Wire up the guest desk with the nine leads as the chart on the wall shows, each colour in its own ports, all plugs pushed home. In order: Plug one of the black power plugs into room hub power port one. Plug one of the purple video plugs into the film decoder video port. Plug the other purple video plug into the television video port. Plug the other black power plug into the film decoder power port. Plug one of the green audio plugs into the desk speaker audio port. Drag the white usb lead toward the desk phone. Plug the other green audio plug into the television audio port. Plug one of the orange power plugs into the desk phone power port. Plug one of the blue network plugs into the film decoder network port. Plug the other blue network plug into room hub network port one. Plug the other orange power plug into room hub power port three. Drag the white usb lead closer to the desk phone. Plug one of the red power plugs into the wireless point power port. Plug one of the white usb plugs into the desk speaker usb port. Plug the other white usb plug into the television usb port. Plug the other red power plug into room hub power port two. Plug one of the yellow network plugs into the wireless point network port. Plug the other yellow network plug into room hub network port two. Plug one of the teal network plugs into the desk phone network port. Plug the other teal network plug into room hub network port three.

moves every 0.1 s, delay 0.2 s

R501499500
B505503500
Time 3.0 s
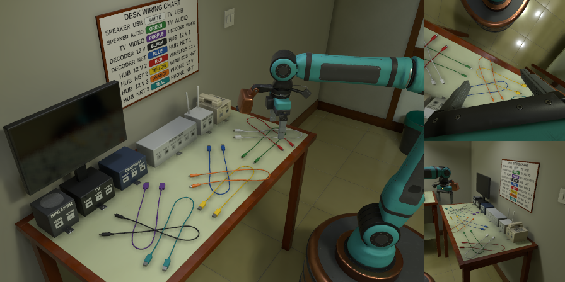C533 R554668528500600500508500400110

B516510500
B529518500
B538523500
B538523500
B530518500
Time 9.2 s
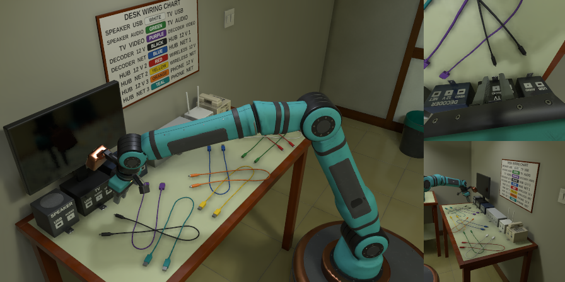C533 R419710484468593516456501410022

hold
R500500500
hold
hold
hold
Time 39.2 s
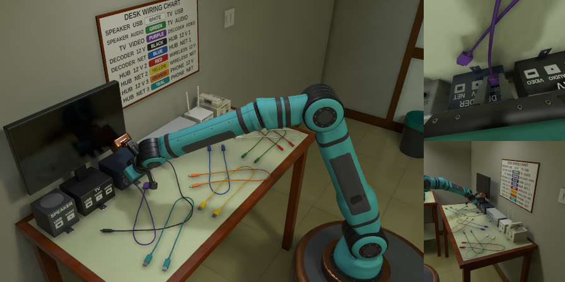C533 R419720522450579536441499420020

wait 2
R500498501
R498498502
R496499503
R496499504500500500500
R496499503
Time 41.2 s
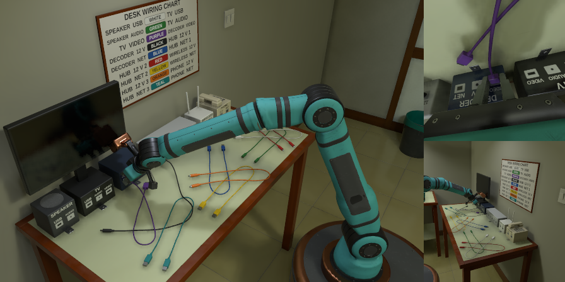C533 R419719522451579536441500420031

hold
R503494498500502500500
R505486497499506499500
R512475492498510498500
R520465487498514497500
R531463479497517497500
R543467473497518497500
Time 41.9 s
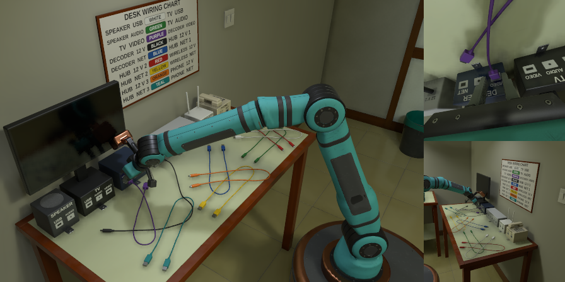C533 R421715521454580538435499424032

R552477469497517497500
R559487467497516497500
R557495472496516497500
R552501480496519496500
R537502494495521496500
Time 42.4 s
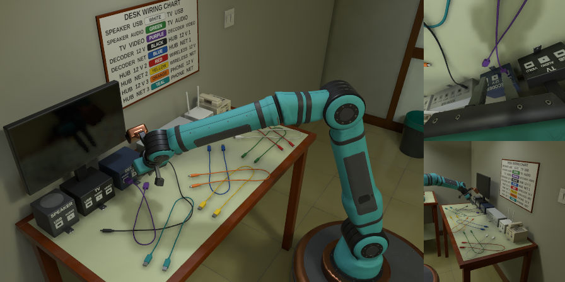C533 R439705510467583544419499441032

R520503508494523496500
R498503523494522497500
R478503535495519497500
R465506542495518498500
R460509543495518498500
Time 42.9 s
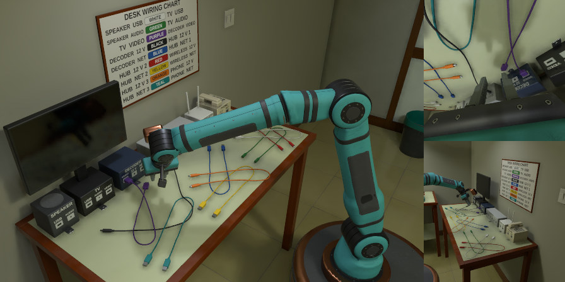C533 R449706511483588545406499466032

R466513536495519499500
R475516526496518499500
R486516515496516500500
R493514507497513500500
R498509503498509500500
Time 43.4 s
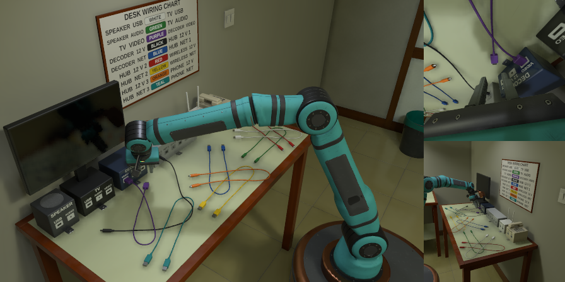C533 R435711525496591541400500491032

R500505501499505500500
hold
hold
hold
hold
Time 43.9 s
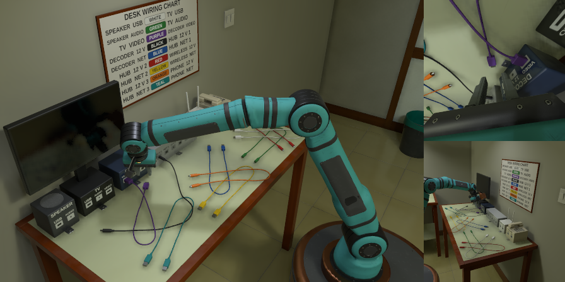C533 R434714526500592539400500501032

hold
R501502499504501500500
R501507499508501500500
R501514498513501500500
R501519498516501500500
R501523498516502500500
R501525498514502500500
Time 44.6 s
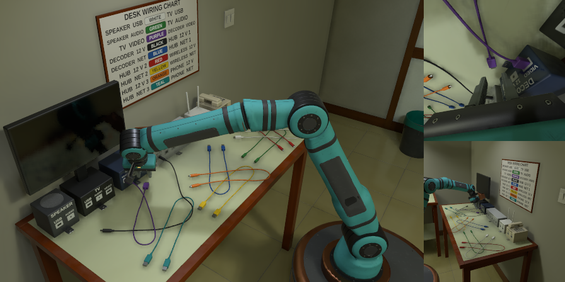C533 R434717526501588547400500502032

R501524499510501500500
R501519499507500500500
R502512499
hold
R501501500
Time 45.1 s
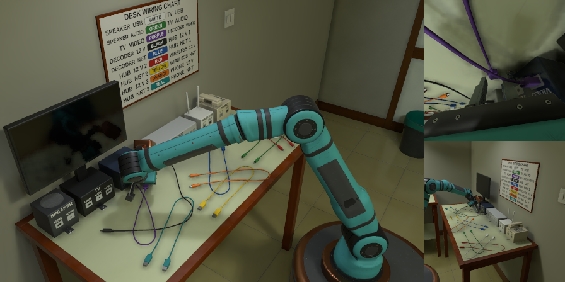C533 R434727526502579561400499504032

R501500500
hold
hold
hold
R501499500500501500468
hold
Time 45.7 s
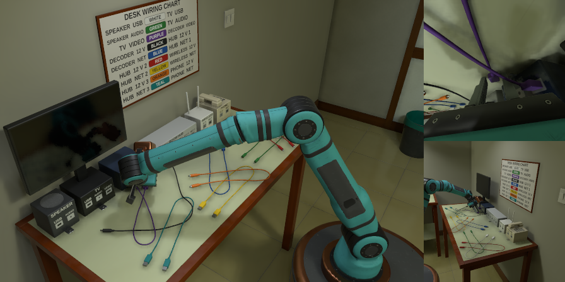C533 R434728526502579561400499503032

hold
hold
R501497500500499500500
R501489499500496500500
R500479498500493500500
R499468495500488500500
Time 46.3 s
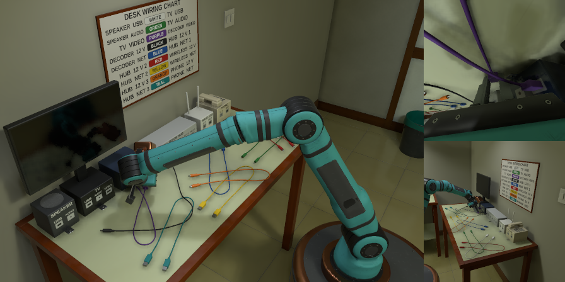C533 R434728526502579561400499504020

R498462490500484500500
R496462483500481500500
R494465477500479501500
R492473470500477501500
R491480465500476501500
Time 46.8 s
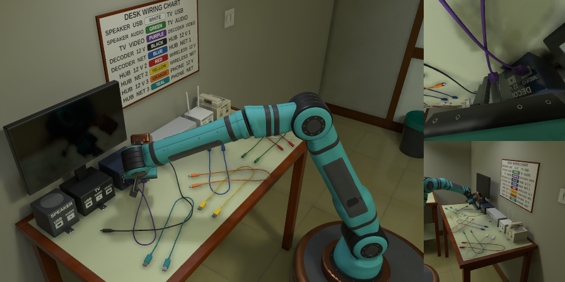C533 R434717523492579561401500488020

R489488461500476500500
R487494459500477501500
R484500461500477501500
R481504466500477501500
R477508475500476501500
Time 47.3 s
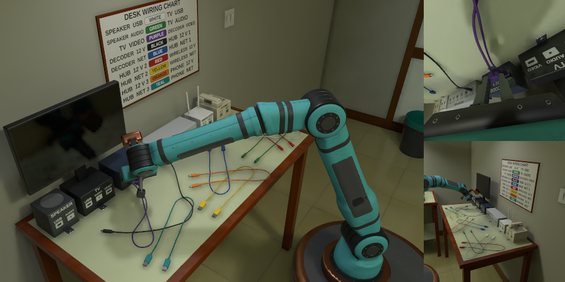C533 R429710509474579556410500457020

R473512484500476501500
R470515495500478501500
R469516504500481501500
R471515510500484500500
R476513512500488501500
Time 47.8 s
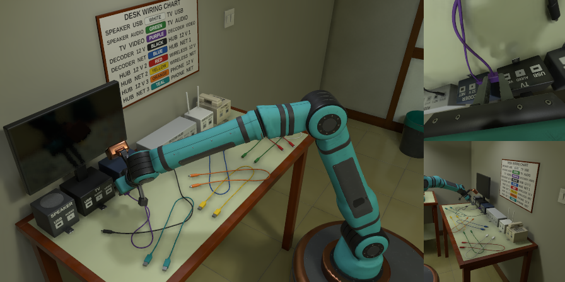C533 R420714500457578545428500431020

R485508510499492501500
hold
hold
R500499501500500500500
hold
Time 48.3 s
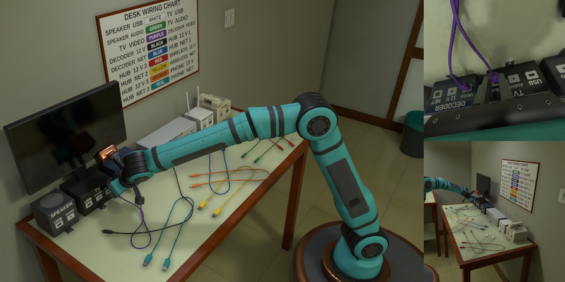C533 R411719503450578537440499420020

hold
hold
hold
hold
R499498501
R497498502
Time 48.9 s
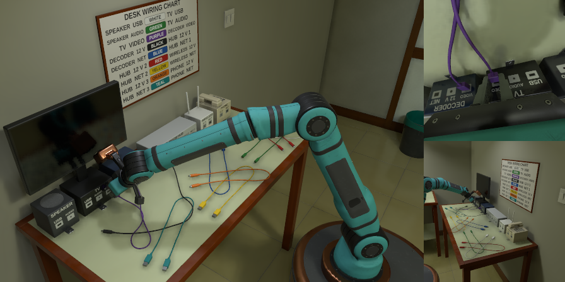C533 R411719503450578537440500420020

R496499503
R495499503
R495499504
R494499504
R494499505
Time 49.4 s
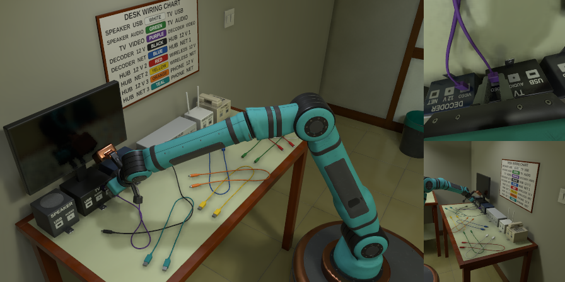C533 R409719504450578537440500420020

R494498505
R494498506
R492498506
R492498506
R493498505
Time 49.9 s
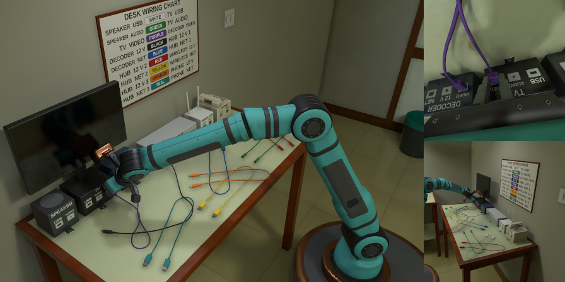C533 R408719505451579536440500420020

hold
R497498502
R501499501500500500500
hold
R500499501
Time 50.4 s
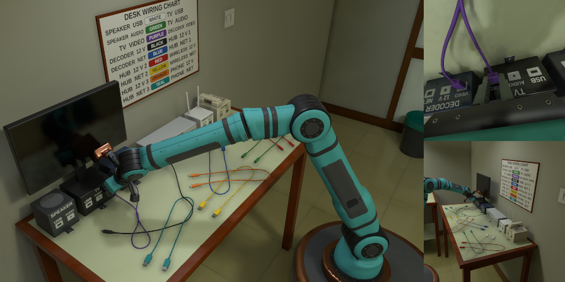C533 R407719506451579537440500420020

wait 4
R498498503
R496498504
R495498505
R495498504500500501500
R496498503
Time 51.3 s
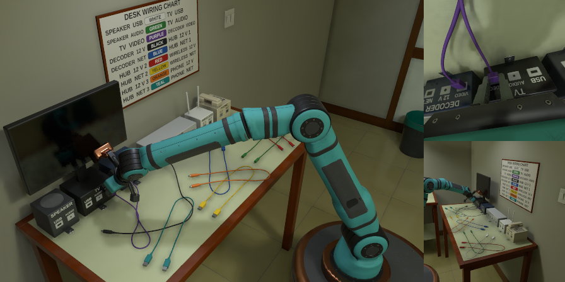C533 R407719506451579537440500420020

R500499500
R501499500
R501499501500500500500
hold
hold
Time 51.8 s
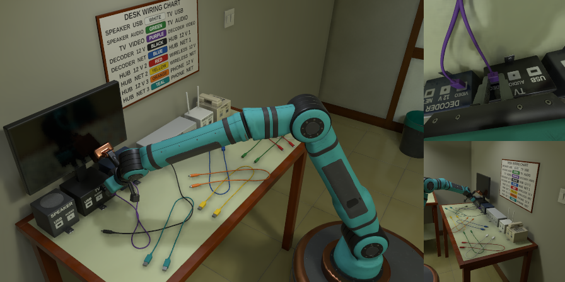C533 R407719506450578537440499420019

hold
R499498502
R497498503
R496498504
hold
R501499500
R501498500
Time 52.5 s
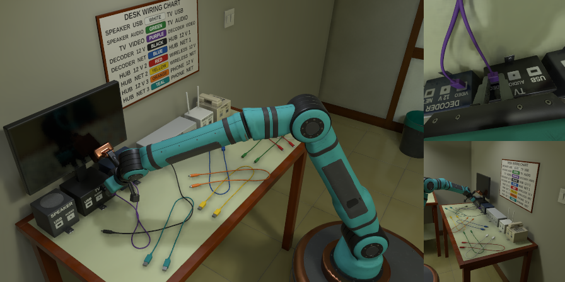C533 R407719506451579537440500420020

hold
hold
hold
hold
R501498500
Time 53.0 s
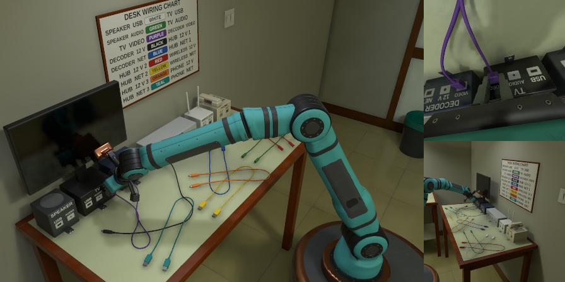C533 R407719506450579537440499420019

R501498500500500500500
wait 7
R501498500500500500513
hold
hold
hold
hold
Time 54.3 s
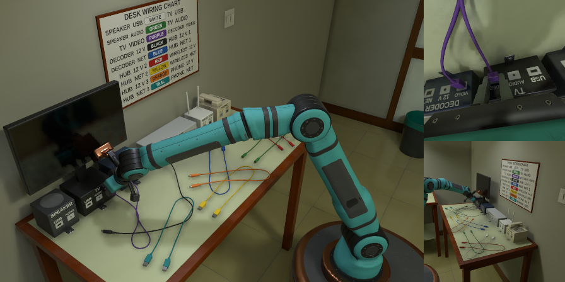C533 R407719506450579536440500420019

hold
R501500499
R502502499
R503503498500500499500
hold
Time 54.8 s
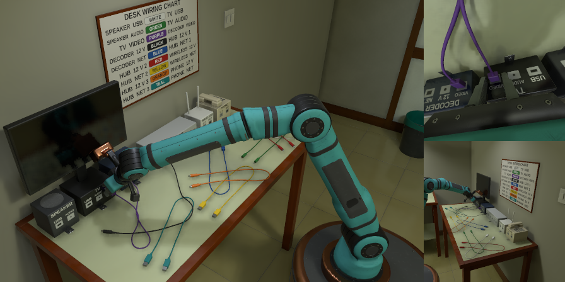C533 R407719506450579537440500420032

hold
hold
hold
R501498500500500500467
hold
hold
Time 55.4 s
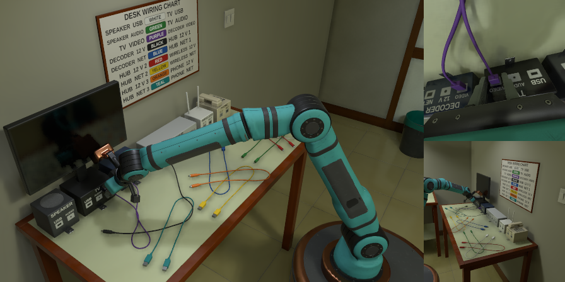C533 R407720505451579536440500420032

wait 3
R499498501
R498498502
R496498504
R495498504500500501500
hold
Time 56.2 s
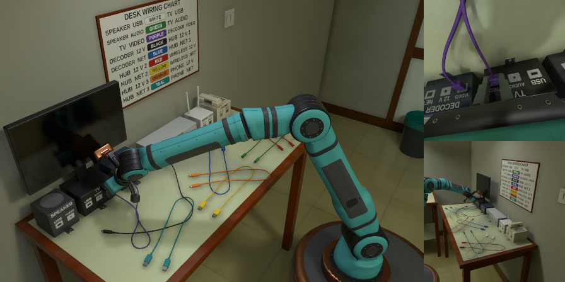C533 R407720506452580536440500420020

R496499503
R498499501
R499498500
hold
R500498501
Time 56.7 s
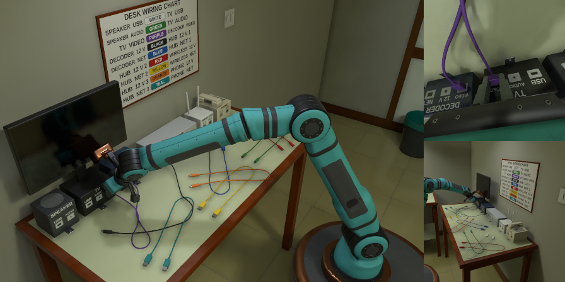C533 R407720506452580536440500420020

hold
hold
R501498500500500500500
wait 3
R501498500500500500512
hold
hold
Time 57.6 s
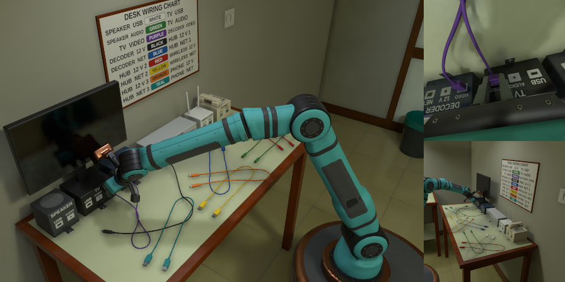C533 R407720506451580536440500420020

R501499500
hold
R502494499500499500500
R503485497499496499500
R506475490498492498500
R509467482497487496500
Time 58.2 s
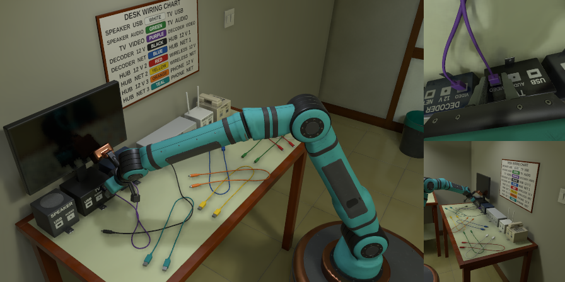C533 R407719505451580536441500419032

R509467469497484495500
R508469457496481493500
R504479446496480493500
R501490439496480492500
R499500438497480492500
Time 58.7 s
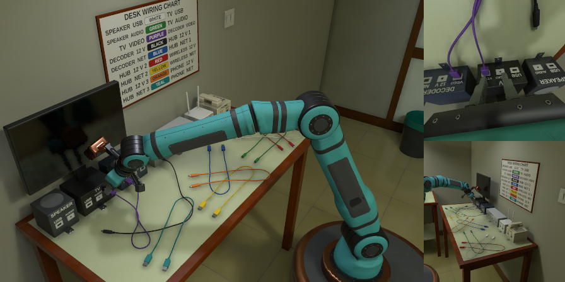C533 R410708495451584523457500410032

R498508441497479492500
R498513452498480492500
R499516465498481493500
R500516478498484494500
R500515488499487495500
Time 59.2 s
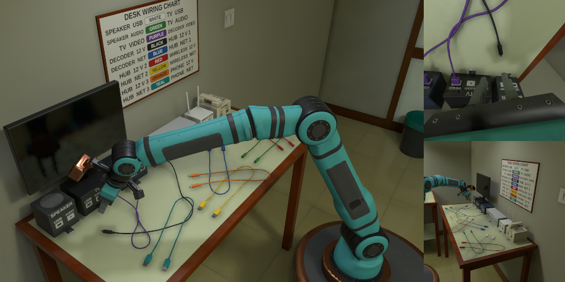C533 R409709472456590507484500401032

R501510495499491497500
R501505498
hold
hold
hold
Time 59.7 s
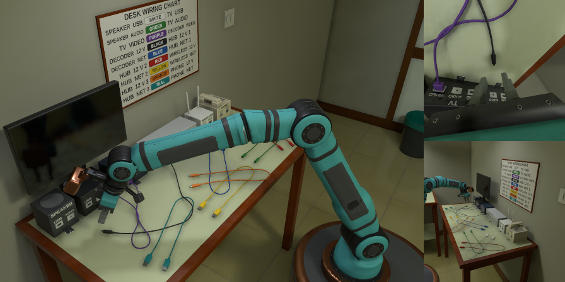C533 R409714468461592500499500400032

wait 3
R501499500500501500490
R501503500500503503500
R502507499500505507500
R503514499501508512500
R504518498502510516500
R505523497502510516500
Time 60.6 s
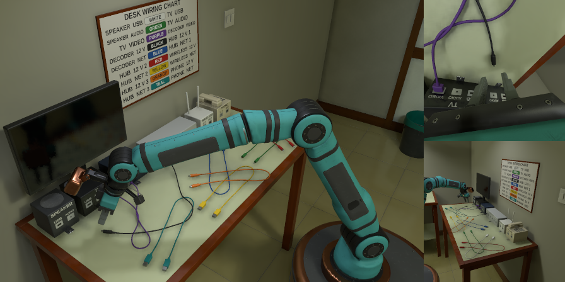C533 R409715468459591501496500400032

R504525497502509515500
R503524498501506511500
R503520499501504507500
R502513499
hold
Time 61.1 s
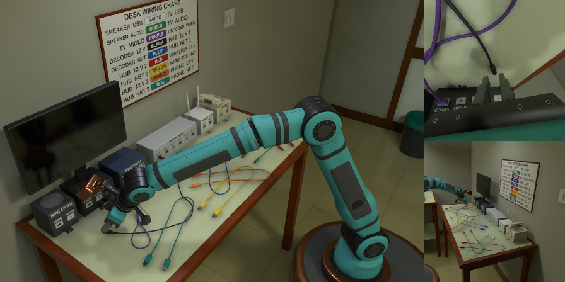C533 R410725467442581509484500401022

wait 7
R501499501
hold
hold
R500498501500500500478
hold
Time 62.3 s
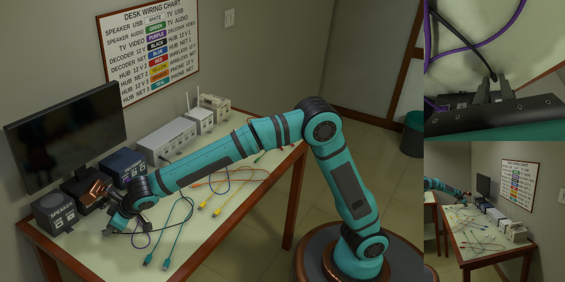C533 R411728467440579511482500402022

hold
hold
R502494501
R502485502500502501500
R505473506500505501500
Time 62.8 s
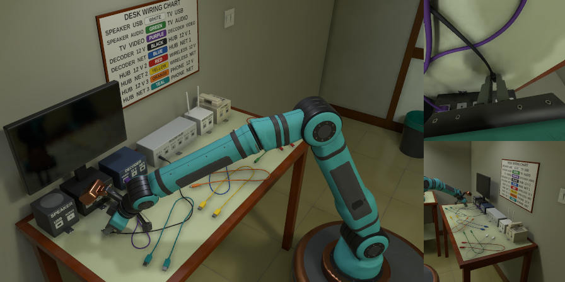C533 R410728467440579511482500402010

R510462513500509501500
R517458525500511500500
R524461537500512500500
R530469547500511500500
R534479553500510500500
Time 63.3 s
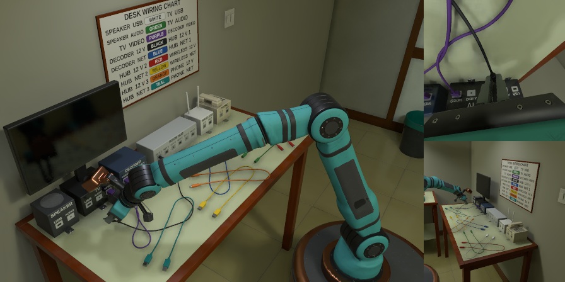C533 R414717472441579516473500404010

R537486556501510500500
R538493557501509500500
R536498559501509500500
R533502561500509500500
R526506562500510500500
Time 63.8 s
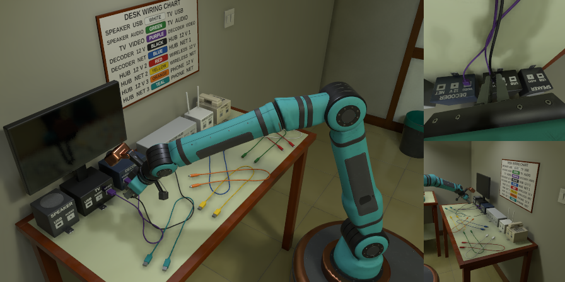C533 R427710493443579524460500408010

R518510564501511500500
R507513561501511500500
R496516554501511500500
R488516543501510500500
R484515532501508501500
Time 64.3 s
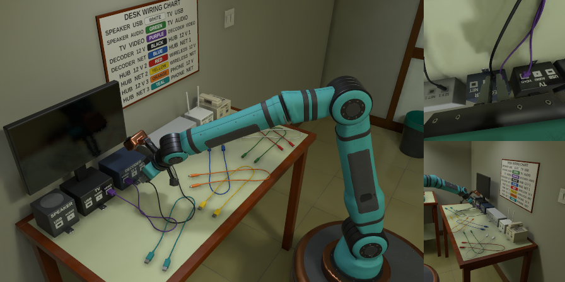C533 R435714518447579532448500415010

R485511520501506501500
hold
hold
hold
hold
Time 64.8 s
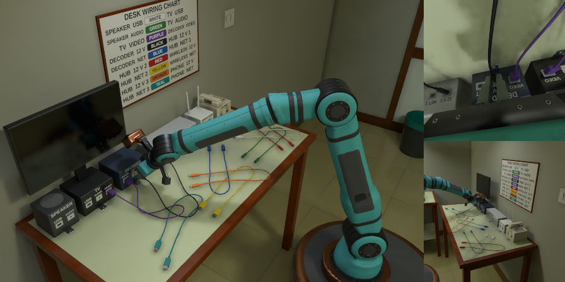C533 R430719529450578537440500420010

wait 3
R501498500
hold
R499498501
R496498502499500499500
R495498502
R494499503
R495499503
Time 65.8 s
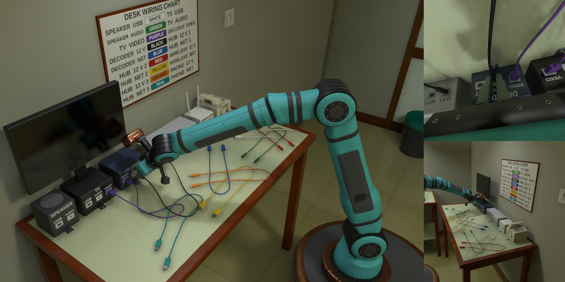C533 R429719529450578537440500420010

R494499504
R494498504
R494498505
R494498505
R493498505
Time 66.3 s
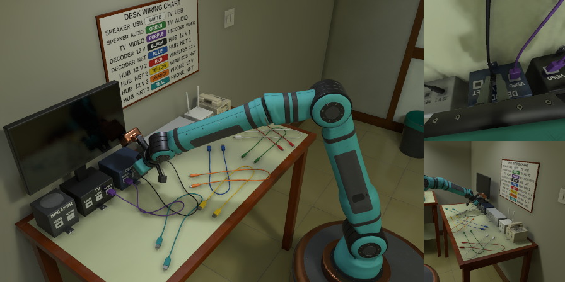C533 R427719530451579537440500420010

R493498505
R493498505
R496498503
R500498500
R501498499
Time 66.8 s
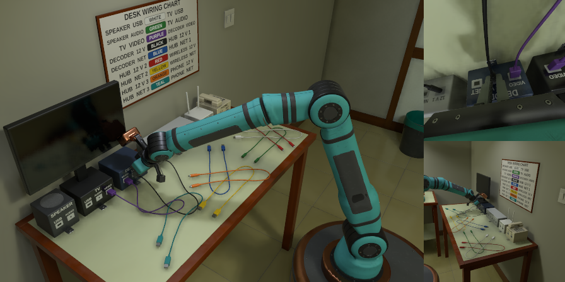C533 R425719531451578537440500420010

hold
hold
R501498500500500500500
hold
hold
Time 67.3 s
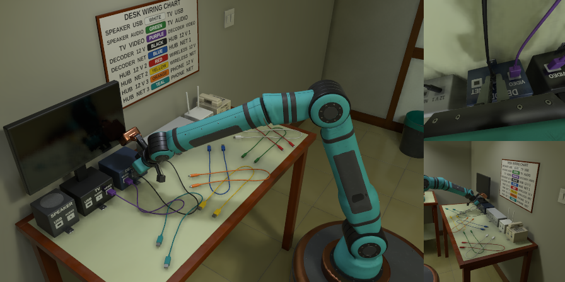C533 R425719531450578537440500420010

hold
R501498500500500501512
hold
R501498499500500500500
R504494498500497499500
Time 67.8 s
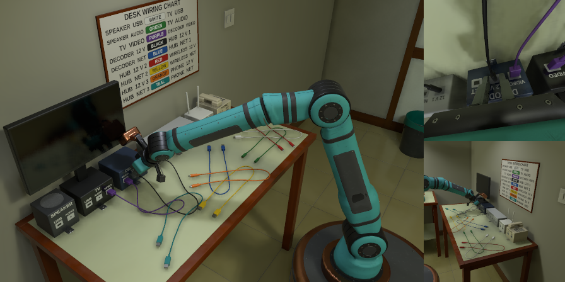C533 R425719532450578537440499420022

R508487498499494498500
R518479499498489497500
R529474501498485497500
R541474505498481497500
R552476509498478497500
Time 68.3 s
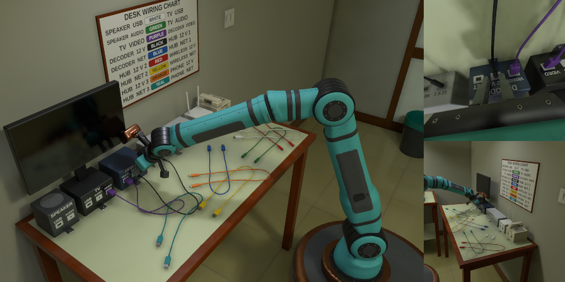C533 R428715531449580532446500416022

R560481513498477497500
R564484516499477497500
R566488517499477496500
R567491518499478496500
R568493519499478496500
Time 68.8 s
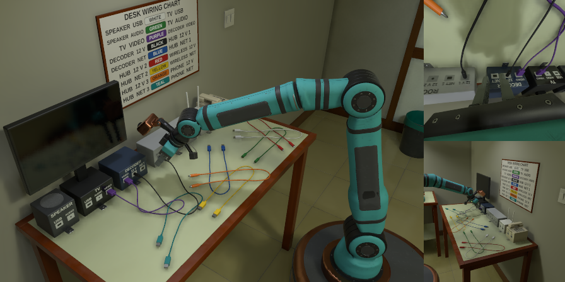C533 R450707536445582515473500404022

R568495519500478496500
R568497520500479497500
R568499520500479496500
R569500521500480496500
R569500521501480496500
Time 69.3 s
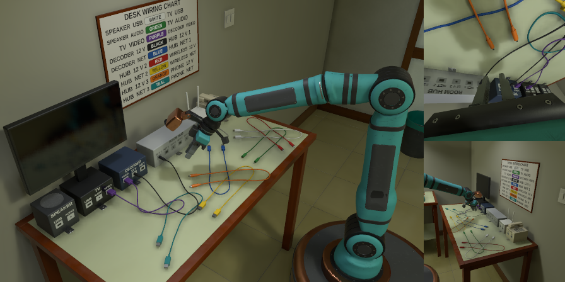C533 R476705544448585498503500400022

R569501521501480496500
R569502521501479496500
R569503522501478496500
R570503522501478496500
R569504522502477495500
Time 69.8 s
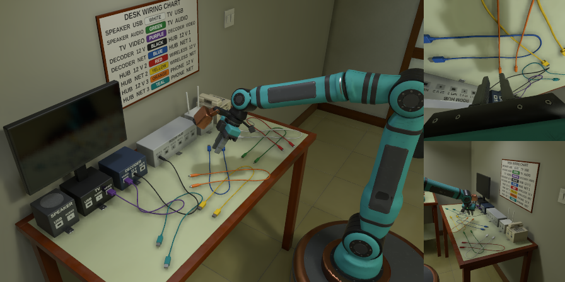C533 R504706552454587485531500405022

R568506521502477495500
R565508520503476495500
R561510519503476495500
R553512516503477496500
R542512513502479496500
